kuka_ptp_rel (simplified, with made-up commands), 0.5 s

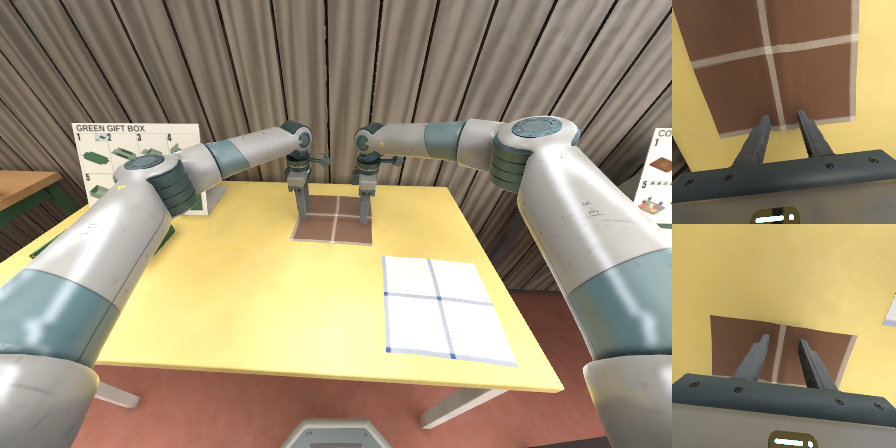R joints 99 15 -111 66 -74 77 -37, 738 -95 21, 0 0 -100, -100 9 0, 51. L joints 89 16 -90 61 89 -89 -50, 756 108 21, 0 0 -100, -100 9 0, 48. Torso joints 554. Base. Head 0 41. Camera 141 0 507, 75 0 -66, 0 -100 0

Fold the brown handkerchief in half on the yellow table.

R: PTP_REL {A1 -0.49, A2 -0.05, A3 -0.13, A4 -0.05, A5 -0.30, A6 -0.44, A7 0.06}
R: GRIP(38.5)
L: PTP_REL {A1 -0.60, A2 0.09, A3 -0.06, A4 0.18, A5 -0.40, A6 0.46, A7 0.10}
L: GRIP(38.0)
